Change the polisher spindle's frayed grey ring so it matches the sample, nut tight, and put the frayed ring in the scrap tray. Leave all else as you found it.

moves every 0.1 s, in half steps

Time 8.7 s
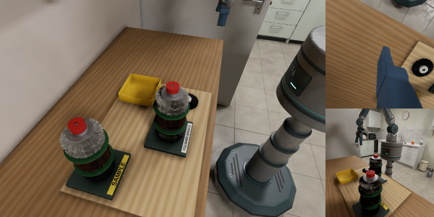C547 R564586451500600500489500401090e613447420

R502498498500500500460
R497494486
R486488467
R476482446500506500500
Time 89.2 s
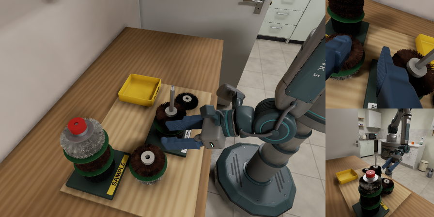C547 R507605332416547526529498596043e589486335

R554478584500496500500
R541484588502496499500
R519492578502496499500
R495502561
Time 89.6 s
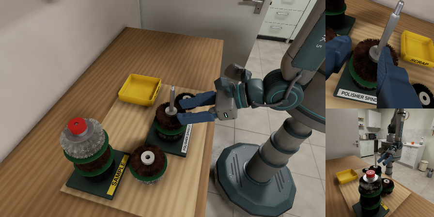C547 R515602347415547523525498597043e587479344

R475514539500500502500
R460520520
R463524509
R476526504
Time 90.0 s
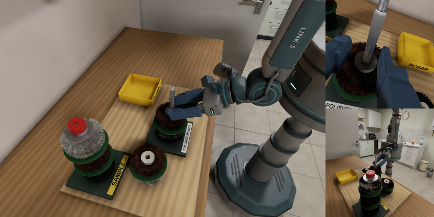C547 R508607355414547523525498597043e581484349

R490514500
R500502502
hold
hold
R502498501500500500485
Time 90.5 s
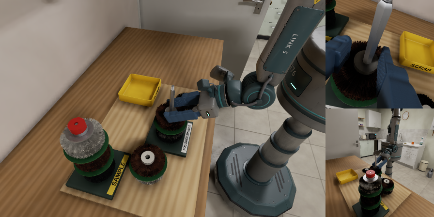C547 R506609355414546523525498597043e580486348

hold
hold
hold
hold
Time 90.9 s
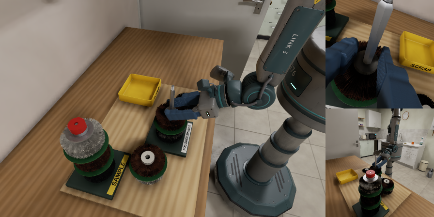C547 R506609355414546523525498597033e580486348

R502498501500500500493
R502486501
R502464501500500498504
R502436501
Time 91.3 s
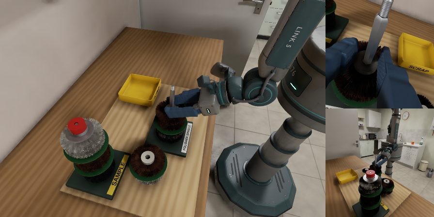C547 R506604354415547523525497597033e582483349

R502410501
R502396501499500502500
R502394501
R502408501
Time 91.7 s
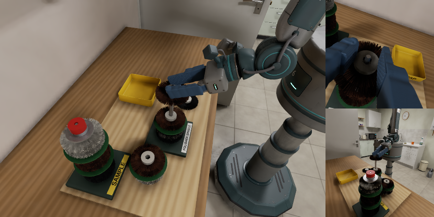C547 R507586355415547522524498597033e592466354

R502428500500500500500
R506448484
R512464458
R520484431
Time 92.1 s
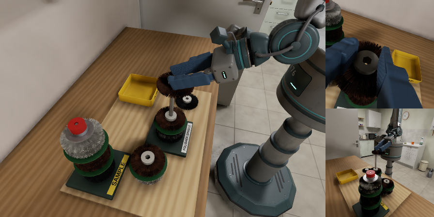C547 R508574348415547523525498597033e600458355

R527506417
R531532416
R531556426
R528574439
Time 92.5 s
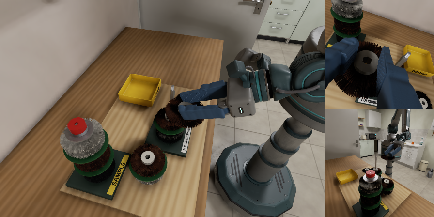C547 R514583331415547523525498597033e601464342

R525584451
R525588459
R522592464
R517594467
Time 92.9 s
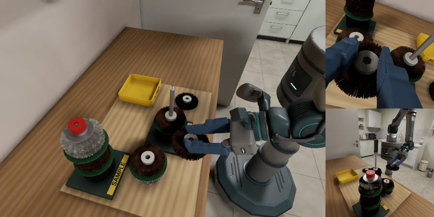C547 R518603321415547523525498597033e597481329

R513596470
R512596472
R508598475
R507592480
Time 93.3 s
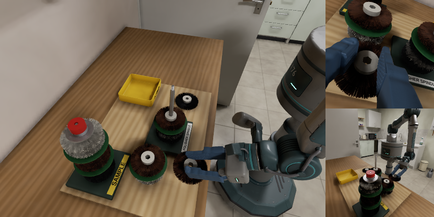C547 R520625315415547523525498597033e594501320

R505582486
R502562493
R502542500
R502522501
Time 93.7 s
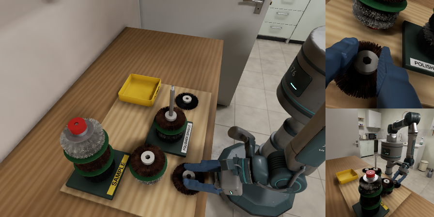C547 R520638314415547523525498597033e593515316

R502508501
hold
hold
R502498501500500500510
hold
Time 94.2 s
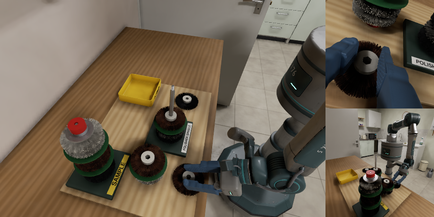C547 R520638314415547523525498597033e593516316

hold
hold
R506488501
R515474503
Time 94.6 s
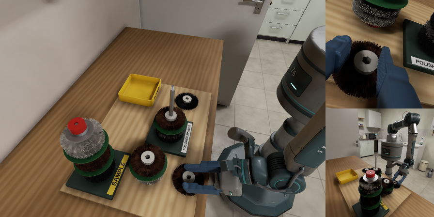C547 R520638314415547523525498597043e593516316

R517458512
R515448527
R509440547
R506436567
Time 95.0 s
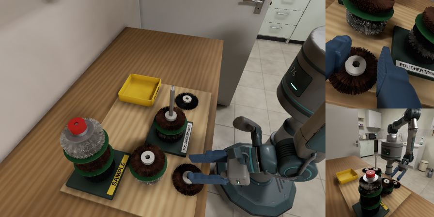C547 R523628319415547522524498597043e593505319

R503436580
R498440585
R492446588
R484450590
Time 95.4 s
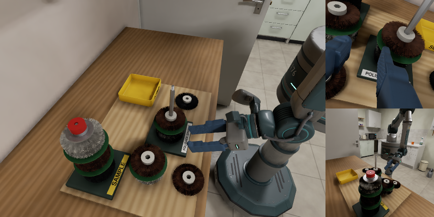C547 R523615336415547522524498597043e589491331

R473458587
R459470580
R453486561
R451502534
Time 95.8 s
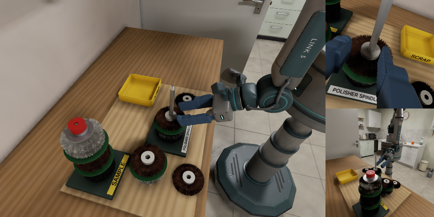C547 R514609353415547522524498597043e582485345

R458516514
R468524506
R482520502
hold
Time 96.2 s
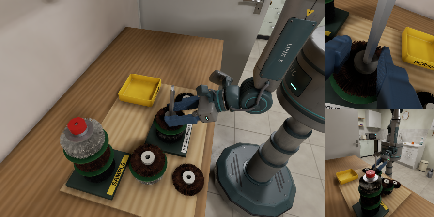C547 R506614355415547523525498597043e578490348

hold
hold
hold
R502498501500500500485
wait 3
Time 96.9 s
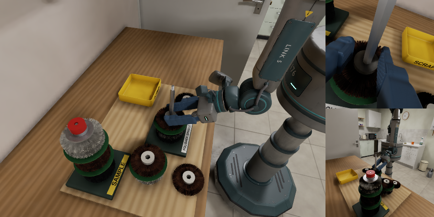C547 R506614355415547523525498597034e578491347

hold
hold
R502486501500500500493
R502464501
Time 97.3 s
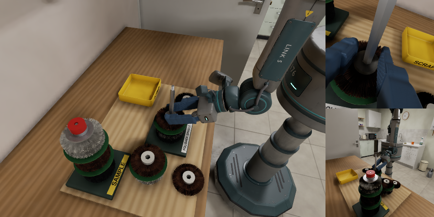C547 R506614354415547523524498597033e578490348

R502436501498500500504
R502412501
R500396502
R502390501
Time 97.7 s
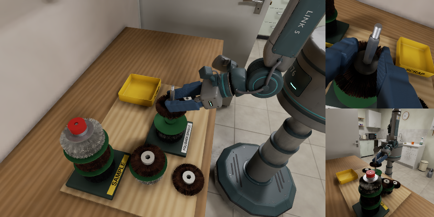C547 R506597355415547522524498597033e586475352

R502396501500500500500
R502408501
R502426493
R506446480
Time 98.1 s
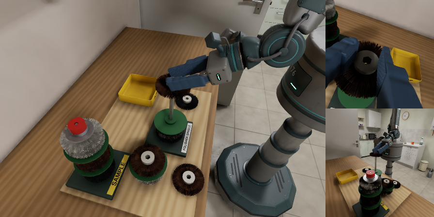C547 R507579354415547522524498597033e597460357

R513468458
R523488433
R530510419
R532536418
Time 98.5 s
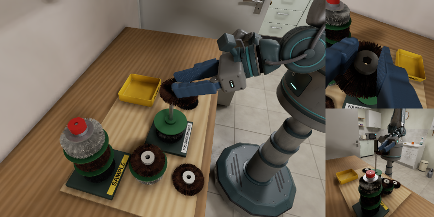C547 R511575341415547523525498597033e602459350

R529560427
R526576438
R522584449
R522588457
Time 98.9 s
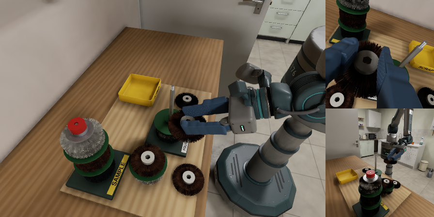C547 R516591326415547523525498597033e599473335

R520590462
R518594465
R515596468
R511596470
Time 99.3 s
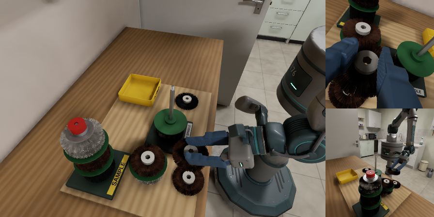C547 R519612318415547523525498597033e596491324

R509590477
R508580484
R506564490
R503542497
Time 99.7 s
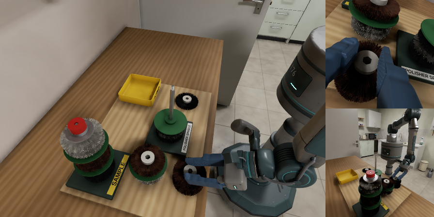C547 R520630314415547523525498597033e594508317

R502522501
R502506501
hold
hold
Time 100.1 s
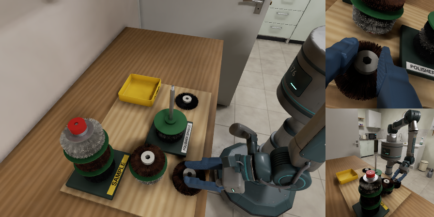C547 R520633313415547522524498597033e593511317

hold
R502498501500500500510
hold
hold
hold
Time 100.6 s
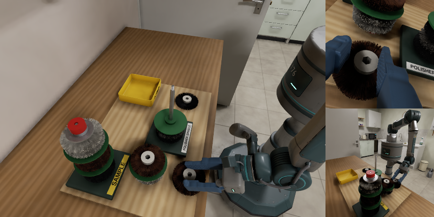C547 R520633313415547522524498597043e593511317

R505488505
R514472505
R516458517
R513452538
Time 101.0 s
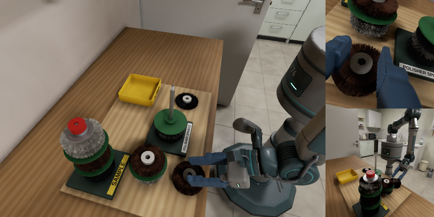C547 R523627316415547522524498597043e594506318

R506452567
R499452589
R493456600
R488462606
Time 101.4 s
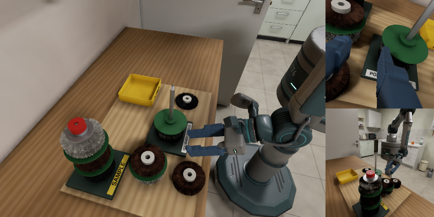C547 R522618335415548522524498597043e590495328

R477470604
R465476597
R456486576
R452502548
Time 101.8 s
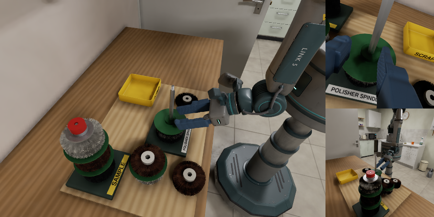C547 R513615353415548522524498597043e581490343

R456516521
R466526506
R480522503
hold
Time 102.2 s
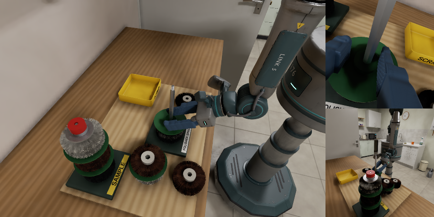C547 R506619355415547522524498597043e576495347

hold
hold
R500498502500500500485
hold
hold
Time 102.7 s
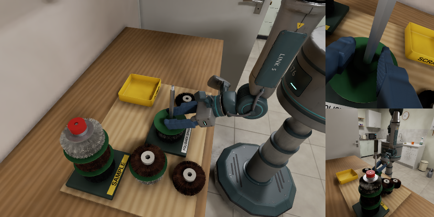C547 R506619355415547522524498597034e576495347

R502498501
R502486501
R502464501500500500493
R502436501500500502504
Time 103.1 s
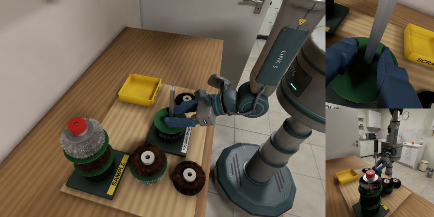C547 R506617354415547522524498597033e577492347

R502410501
R502396501
R502392501
R502396501
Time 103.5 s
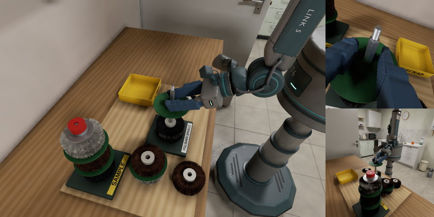C547 R507596355415547523524497597033e586474352

R500400502
R503414497
R504436493
R512458472498500500500
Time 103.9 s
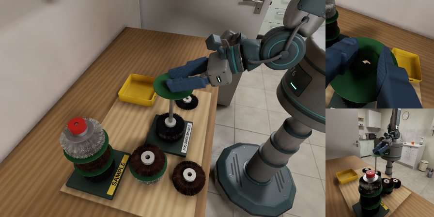C547 R507579354415547523524498597033e596461356

R524472445
R535492424
R540518416
R538542421
